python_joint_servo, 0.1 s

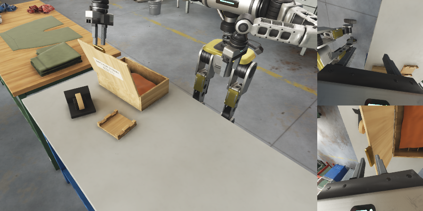R joints 91 35 -69 51 82 -83 -78, 656 -290 335, 37 19 -91, -93 0 -37, 30. L joints 88 57 -84 127 -86 89 -27, 341 180 244, -2 -9 -100, 99 -12 -1, 79. Torso joints 484. Base. Camera 1175 526 780, -56 -51 -66, -67 74 0
right.servo_j([1.580, 0.607, -1.205, 0.883, 1.428, -1.444, -1.356])
right.gripper.move(0.030)
left.servo_j([1.533, 1.001, -1.473, 2.223, -1.501, 1.557, -0.464])
left.gripper.move(0.079)
torso.move(0.484)
base.move(0.000, 0.000, 0.000)

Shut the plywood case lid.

right.servo_j([1.569, 0.605, -1.200, 0.875, 1.430, -1.430, -1.364])
right.gripper.move(0.026)
